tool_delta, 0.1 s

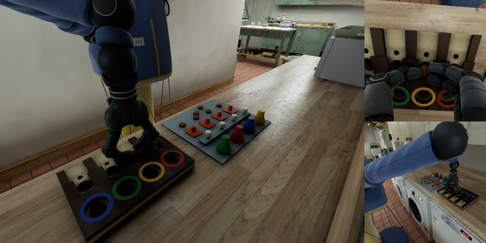R -136 358 381, 0 100 0, 72 0 69, 14, tips 0 -21 159, 15 17 160, -15 15 161. Camera 1310, 0 54 84, 100 -1 0

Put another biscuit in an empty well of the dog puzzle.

R500501501500500500486t500504498i500496498m500496498
